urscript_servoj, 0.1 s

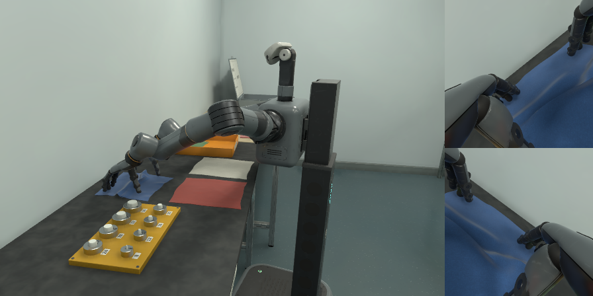R joints 81 2 -76 71 42 -70 78, 576 260 25, 1 8 -100, 97 26 3, 96, tips 17 -13 122, 29 104 124, 6 107 124, -18 107 121. L joints 47 109 -70 120 63 -29 56, 543 434 26, 4 -7 -100, -99 -13 -4, 96, tips 17 13 122, 29 -106 123, 6 -106 125, -18 -107 121. Torso joints 565. Base. Camera -244 1351 523, 37 -88 -28, -92 -39 2
servoj([1.4187, 0.0352, -1.3263, 1.2322, 0.7278, -1.2189, 1.3633]) # right
rq_move(0) # right
set_thumb([0.017, -0.013, 0.122]) # right
set_index([0.029, 0.104, 0.124]) # right
set_middle([0.006, 0.107, 0.124]) # right
set_ring([-0.018, 0.107, 0.121]) # right
servoj([0.8121, 1.9022, -1.2211, 2.0888, 1.0911, -0.5072, 0.9847]) # left
rq_move(0) # left
set_thumb([0.017, 0.013, 0.122]) # left
set_index([0.029, -0.106, 0.123]) # left
set_middle([0.006, -0.106, 0.125]) # left
set_ring([-0.018, -0.107, 0.121]) # left
set_torso([0.565])
set_base([0.000, 0.000, 0.0000])

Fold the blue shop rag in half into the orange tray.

servoj([1.4070, 0.0289, -1.3361, 1.2222, 0.7176, -1.2071, 1.3670]) # right
set_index([0.029, 0.106, 0.123]) # right
servoj([0.7982, 1.8936, -1.2281, 2.0865, 1.0534, -0.4945, 1.0124]) # left
set_middle([0.006, -0.107, 0.125]) # left
